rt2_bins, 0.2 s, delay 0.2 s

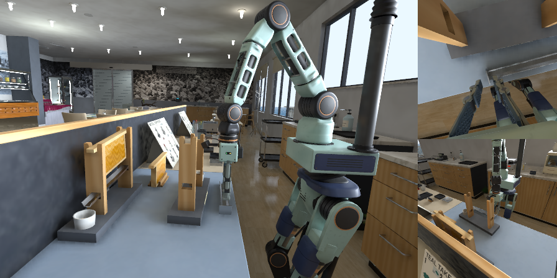R 373 136 88, -1 0 -100, -1 -100 0, 30. Base. Camera 427 911 408, 2 -99 -17, -100 -3 4

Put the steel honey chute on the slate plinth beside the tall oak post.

0 128 128 113 129 127 129 199 128 128 128
